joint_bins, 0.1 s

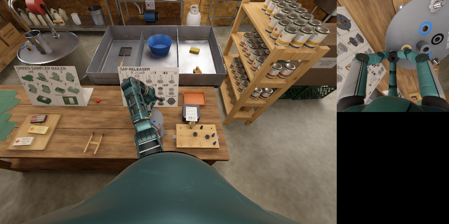R joints -22 35 71 -37 -92 -114, 576 129 205, 0 1 -100, -64 77 1, 22, tips 0 -19 151, 18 10 151, -16 9 151. Torso joints 819. Base. Head 1 57. Camera 100 1 900, 54 1 -84, 3 -100 0

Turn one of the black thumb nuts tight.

129 139 106 128 110 166 13 128 124 130 135 132 132 122 131 132 128 128 128 128 128 128
